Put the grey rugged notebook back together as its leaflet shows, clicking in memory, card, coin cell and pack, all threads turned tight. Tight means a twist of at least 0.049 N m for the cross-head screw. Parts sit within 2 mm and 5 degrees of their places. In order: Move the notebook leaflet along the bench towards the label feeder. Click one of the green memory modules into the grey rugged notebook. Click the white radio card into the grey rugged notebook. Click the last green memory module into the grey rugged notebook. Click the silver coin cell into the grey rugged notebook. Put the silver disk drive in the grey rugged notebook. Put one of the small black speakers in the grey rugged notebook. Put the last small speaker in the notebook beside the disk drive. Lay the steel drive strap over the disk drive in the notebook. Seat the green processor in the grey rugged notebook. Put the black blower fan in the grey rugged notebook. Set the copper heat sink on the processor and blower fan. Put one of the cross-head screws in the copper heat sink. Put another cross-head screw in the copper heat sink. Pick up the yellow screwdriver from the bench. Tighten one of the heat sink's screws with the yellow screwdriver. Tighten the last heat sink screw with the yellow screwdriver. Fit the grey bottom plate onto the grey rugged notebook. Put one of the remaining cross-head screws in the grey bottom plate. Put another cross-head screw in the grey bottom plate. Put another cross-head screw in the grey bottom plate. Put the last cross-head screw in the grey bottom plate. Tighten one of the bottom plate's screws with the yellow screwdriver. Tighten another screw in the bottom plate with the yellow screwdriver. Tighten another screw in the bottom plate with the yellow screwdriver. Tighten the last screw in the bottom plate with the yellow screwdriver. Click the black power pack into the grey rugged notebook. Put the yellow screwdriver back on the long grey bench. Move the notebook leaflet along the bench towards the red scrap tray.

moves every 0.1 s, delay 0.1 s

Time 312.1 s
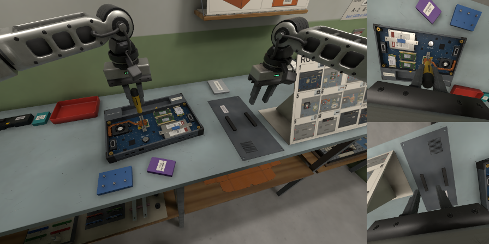C547 R567580354500600500402500480040e603529291 L465573343500600499402500483021e411523296

L501502499499556499500
L501501499499552499500
L501499499499533499500
L501496499500509499500
L500495500500480500500
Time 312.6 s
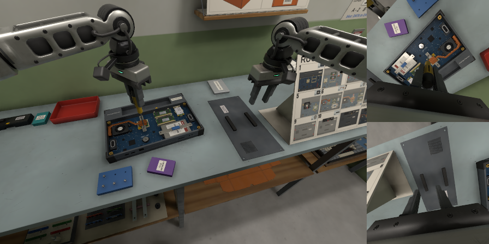C547 R567580354500600500402500480040e603529291 L466573343500600498418501558021e411522296

L500497501500457500500
L500500501500447500500
L499500501500446500500
L499500500500446500500
L500500500500445500500
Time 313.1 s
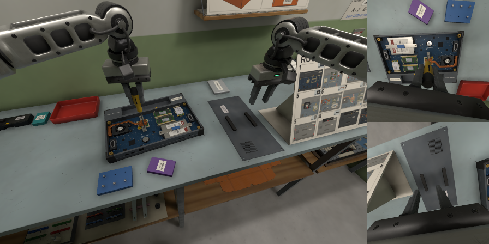C547 R567580354500600500402500480040e603529291 L465571343501600499402501481021e411522296

L500500500500445500500
L499500500500445500500
L499500500500446500500e497496498
L500500500500446500500
L500499500500445500500
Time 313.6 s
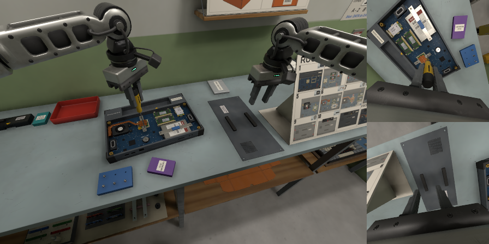C547 R567581354500600500402500480040e603529291 L465572343502600500465501406021e410522295

L500500499500445500500
L500500499500445500500
L500500500500445500500
L500500500500445500500
L500500500500446500500
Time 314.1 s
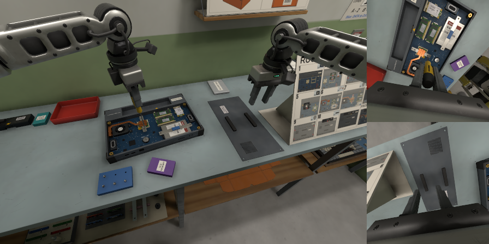C547 R567581354500600500402500480040e603529291 L465572343501600501553501415021e410521295

L500499499500446500500e502495501
L500499499500445500500
L501500499500445500500
L500500500500445500500
L500500500500445500500
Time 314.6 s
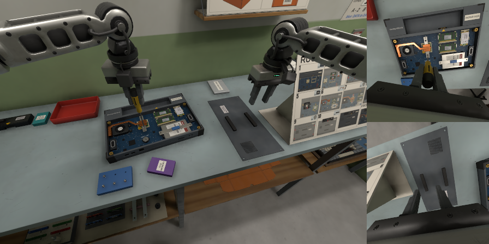C547 R567580354500600500402500480040e603529291 L465572342500600502600500501021e410520295

L501500500499445500500
L501500500499446500500
L501500500500449500500
L501503500500468500500
L500505500500488500500
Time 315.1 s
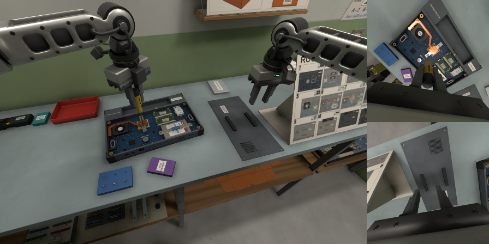C547 R567580354500600500402500480040e603529291 L466572342499600500554501584021e411520296

L500504500
L500503500
hold
hold
L500502500500523500500
L499502500500546500500
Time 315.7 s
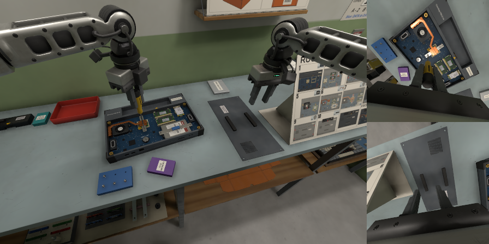C546 R567580354500600500402500480040e603529291 L466573343498600500547501588021e411520296

L499502500500555500500e498500499
L499502500500555500500
L499502500500555500500
L499502501500556500500
L499502501500556500500
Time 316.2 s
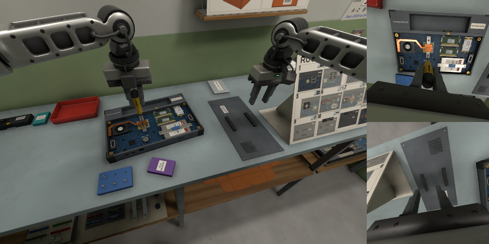C546 R567580354500600500402500480040e603529291 L465573342499600501600501508021e411520296

L499502501500556500500
L500502501500556499500
L500502501501555499500
L500502501501555499500
L501502502500556499500
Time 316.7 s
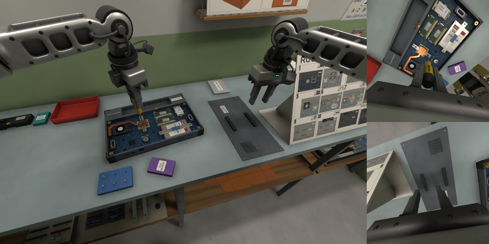C546 R567580354500600500402500480040e603529291 L465573342500600501559501420021e410521296

L501502502500556499500e500499500
L501502501500556499500
L502502501501556499500
L502502501500556499500
L502502501500556499500
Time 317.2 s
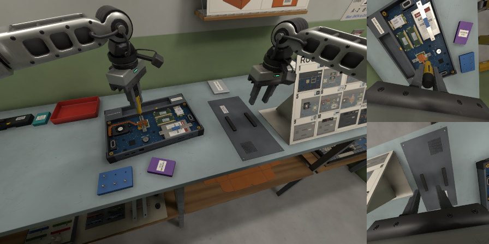C546 R567580354500600500402500480040e603529291 L465573343500600500462500407021e410521296

L502502500500556498500
L502502500500556498500
L502502500499555499500
L501502499499555500500
L501502499499556499500
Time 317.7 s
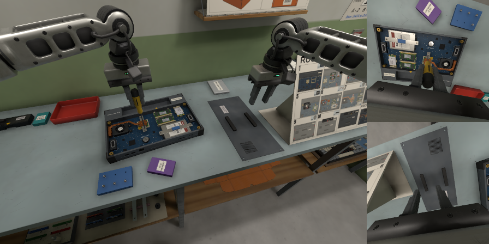C546 R567581354500600500402500480040e603529291 L466573343500600499401500483021e411523296

L500502499499556499500
L500501499499552499500
L500499499500533500500
L501496500500509500500
L500495500500479500500e499494499
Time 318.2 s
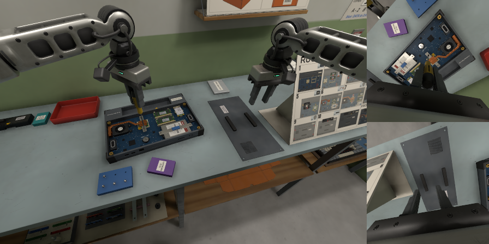C547 R567581354500600500402500480040e603529291 L466573343500600499419500559021e411523296

L500497500500457500500
L500500500500447500500
L499500501500445499500
L499500501500445499500
L499500500500446500500
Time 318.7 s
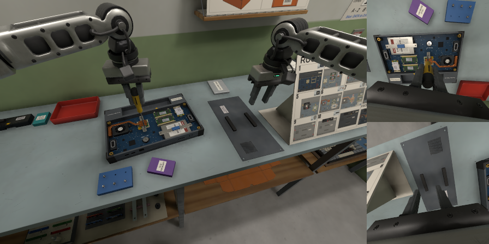C547 R567581354500600500402500480040e603529291 L466572343501600499400501490021e411522296

L500500500500446500500
L500500500500445500500
L500500500500445500500
L500500500500446500500e499495499
L500500499500446500500
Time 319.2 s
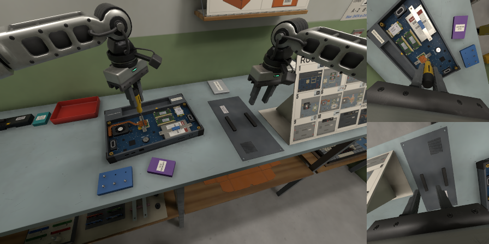C547 R567581354500600500402500480040e603529291 L465572343501600500465501406021e410522296

L500499499500445500500
L499499500500445500500
L499500500500445500500
L500500500500445500500
L500500499500445500500
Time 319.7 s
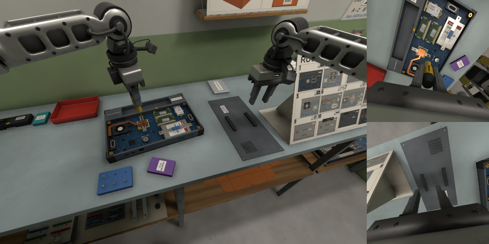C547 R567580354500600500402500480040e603529291 L465572343501600501561501421021e410520295

L500500499500445500500
L500500500500445500500
L500500500500446500500
L501500500500446500500e501495500
L501500500500445500500
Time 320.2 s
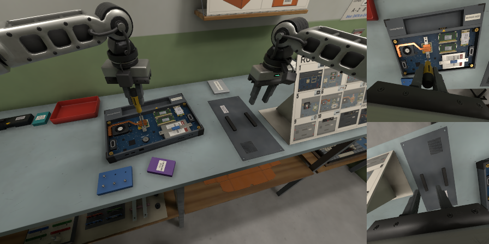C547 R567580354500600500402500480040e603529291 L465572343499600501599501510021e410520295

L501499500500445500500
L501500499499445500500
L501500500500449500500
L500503500500468500500
L500506500500488500500
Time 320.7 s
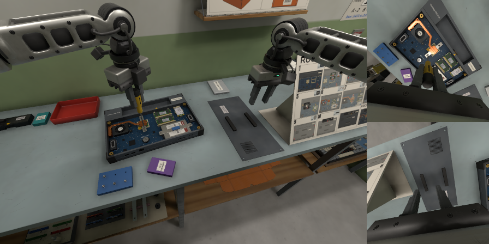C547 R567581354500600500402500480040e603529291 L466572343499600500548500587021e411519296

hold
hold
hold
L500502500500525500500
L499502500500549500500
L499502500500558500500
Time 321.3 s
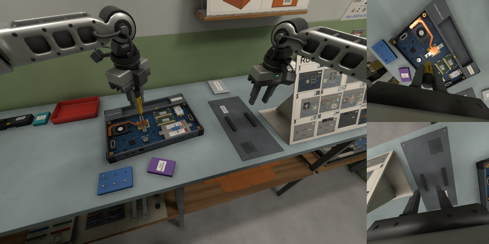C547 R567581354500600500402500480040e603529291 L466573343498600500548501588021e411519296

L499502500500559500500
L499502500500560500500
L499502501500560500500
L499502501500560500500
L500502501500560500500e499498499
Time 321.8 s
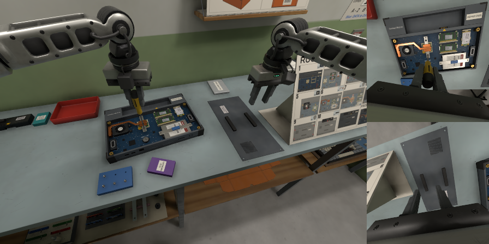C546 R567581354500600500402500480040e603529291 L465573342499600501600501490021e410521296

L500502501500560499500
L500502502500560499500
L501502502501560499500
L501502501501560499500
L501502501501560499500
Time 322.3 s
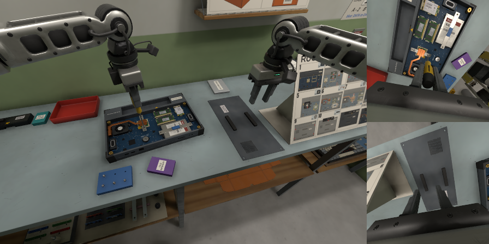C546 R567580354500600500402500480040e603529291 L465572343500600500547500412021e410520296

L501502501500560499500
L502502501500561499500
L502502501500557499500
L502502501500537499500
L501502501500516499500
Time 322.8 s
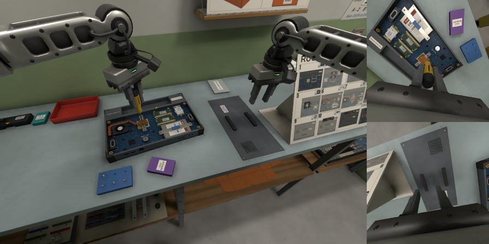C546 R567580354500600500402500480040e603529292 L465572343500600500445500416021e411521296

hold
hold
L501501500500495499500
L501501500500488499500
L501501500500484499500
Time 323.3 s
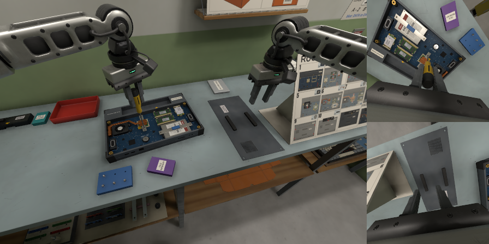C546 R567580354500600500402500480040e603529291 L465572343500600499431500427021e411521296

L500500500500484499500
L500498500500490499500
L500494500500496500500
L500485500500497500500e501489500
L500479501500493500500
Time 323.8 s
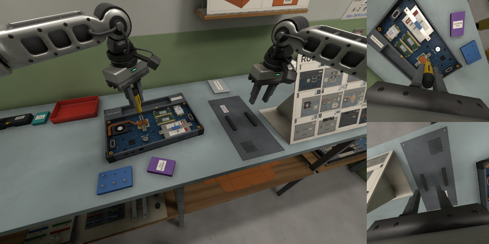C547 R567580354500600500402500480040e603529291 L465571343501600500448501414021e410521295

L499479503500482500500
L499483505500470500500
L498490506500458500500
L497496507500449500500
L497500508500444500500
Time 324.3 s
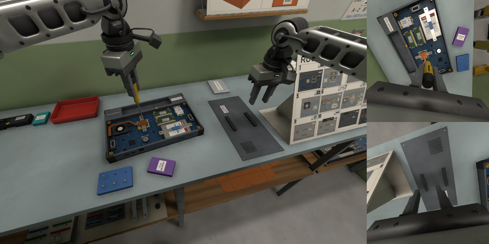C547 R567580354500600500402500480040e603529291 L465563345502600500489501401021e411516296

L497500508500444500500
L497500507500444500500
L497500507500444500500
L497500508500444501500
L498500508500443501500
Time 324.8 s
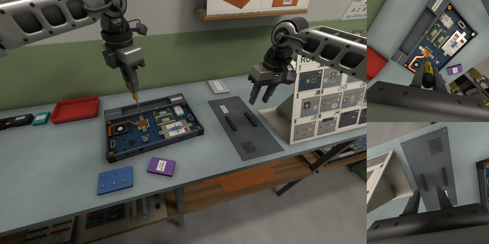C547 R567580354500600500402500480040e603529291 L463563348501600501574500432021e413516296

L497500507501443500500e504493501
L497500507501444500500e504494501
L497499507500444500500
L498500507500444500500
L497500507500444500500
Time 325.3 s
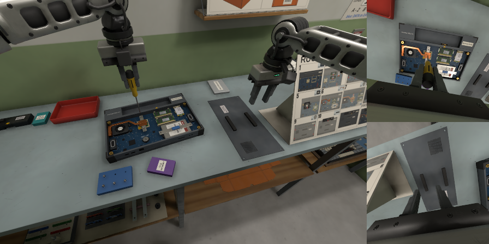C547 R567580354500600500402500480040e603529291 L462563353499600501595501530021e416513297

L497501507500446500500
L498504506500454500500
L499508505500465500500
L499512503500479500500
L499514501500491500500
